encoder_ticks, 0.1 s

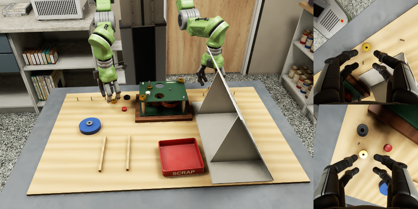R joints 0 -11 56 60 49 -133 25, 496 -199 58, 0 0 -100, 92 40 0, 37, tips 18 -26 146, 18 27 146, -18 26 147, -18 -25 146. L joints 7 -12 49 72 54 -140 -84, 474 245 63, 0 0 -100, 66 75 0, 36, tips 18 26 146, 18 -26 146, -18 -26 147, -18 26 147. Torso joints 799. Base. Camera 1405 -113 698, -78 10 -61, 14 99 -2
2050,1919,2684,2736,2603,536,2333,37,18,-26,146,18,27,146,-18,26,147,-18,-25,146,2125,1908,2609,2871,2663,451,1095,36,18,26,146,18,-26,146,-18,-26,147,-18,26,147,799,0,0,2048

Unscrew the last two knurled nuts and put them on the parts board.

2019,1957,2750,2664,2645,476,2451,37,18,-27,146,18,27,146,-18,26,146,-18,-26,147,2071,1873,2692,2869,2749,342,1050,36,18,26,146,18,-27,146,-18,-26,147,-18,26,147,799,0,0,2048
